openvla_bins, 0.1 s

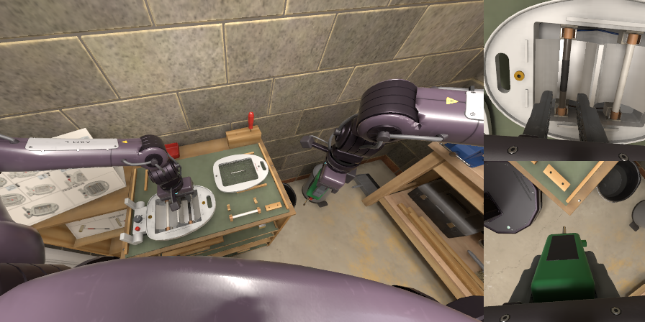R 231 74 500, 0 58 81, 48 -72 51, 42. L -226 152 658, 0 59 81, -96 22 -16, 26. Base. Head 5 54. Camera 741, 0 -59 -81

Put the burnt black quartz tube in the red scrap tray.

128 128 128 128 128 128 72 128 128 128 128 128 128 60 128 128 128 128 128
